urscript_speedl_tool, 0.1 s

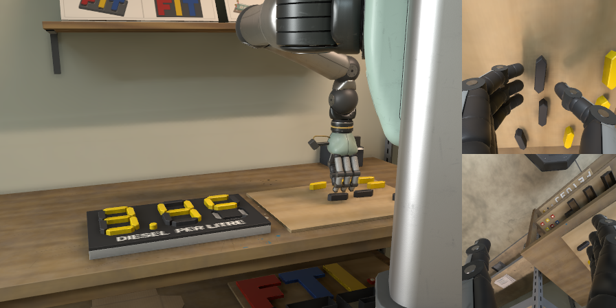R 588 148 951, 0 100 0, -96 0 29, 126, tips 0 -75 145, 23 74 147, 0 74 147, -23 74 147. L 299 366 1197, 0 100 -1, -18 1 98, 40, tips 0 30 145, 23 -28 146, 0 -28 146, -23 -28 146. Base. Camera 425, 0 23 97, 100 1 0

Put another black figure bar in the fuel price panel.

speedl(in_tool([0.000, 0.000, 0.000, 0.00, 0.00, 0.00]), a=5) # right
rq_move(0) # right
set_thumb([0.000, 0.000, 0.000]) # right
set_index([0.000, 0.000, 0.000]) # right
set_middle([0.000, 0.000, 0.000]) # right
set_ring([0.000, 0.000, 0.000]) # right
speedl(in_tool([0.001, 0.009, 0.005, 0.00, 0.00, 0.00]), a=5) # left
rq_move(172) # left
set_thumb([0.000, 0.000, 0.000]) # left
set_index([0.000, 0.000, 0.000]) # left
set_middle([0.000, 0.000, 0.000]) # left
set_ring([0.000, 0.000, 0.000]) # left
set_base([0.000, 0.000, 0.00])
